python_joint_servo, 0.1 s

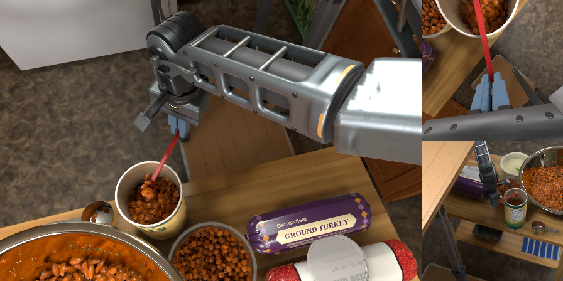R joints 5 100 111 140 105 70 -108, 466 -308 279, 7 -6 -100, -64 -77 1, 8. Torso joints 480. Camera 741 -337 838, -38 13 -92, 26 97 3
arm.servo_j([0.093, 1.754, 1.939, 2.444, 1.836, 1.217, -1.878])
arm.gripper.move(0.008)
torso.move(0.480)

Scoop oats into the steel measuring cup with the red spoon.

arm.servo_j([0.093, 1.756, 1.936, 2.444, 1.831, 1.217, -1.876])
arm.gripper.move(0.006)
